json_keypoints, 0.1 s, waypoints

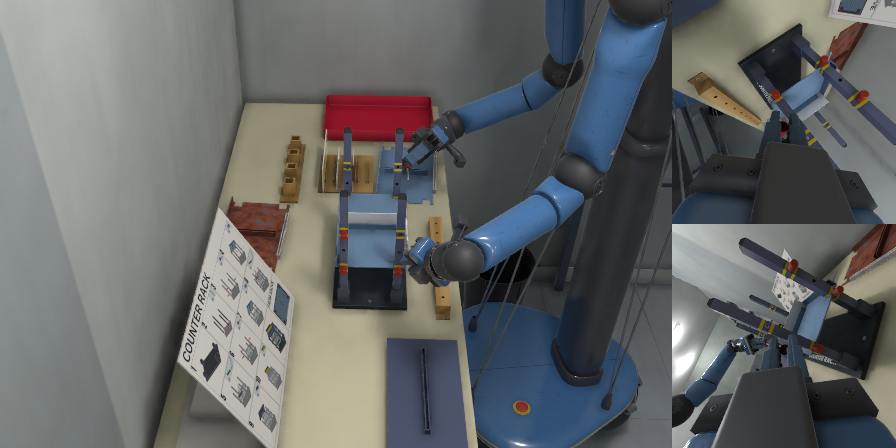R 397 -116 181, 66 75 2, 45 -38 -81, 13. L 453 254 183, 26 -72 -64, 67 -34 66, 13. Base. Camera 717 1419 1246, -7 -77 -63, -100 10 0
{"right": {"points": [317.6, -205.2, 178.3, 389.9, -109.3, 194.3, 404.9, -121.9, 167.4]}, "left": {"points": [421.4, 340.4, 259.2, 464.1, 247.9, 193.6, 441.8, 259.4, 171.5]}, "base": [0.0, 0.0, 0.000]}

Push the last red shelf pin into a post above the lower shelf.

{"right": {"points": [326.1, -214.5, 176.6, 401.1, -123.9, 202.7, 410.4, -129.0, 185.8]}, "left": {"points": [433.9, 354.7, 257.2, 470.8, 255.0, 200.6, 457.2, 259.8, 186.8]}, "base": [-0.7, 0.4, 0.000]}
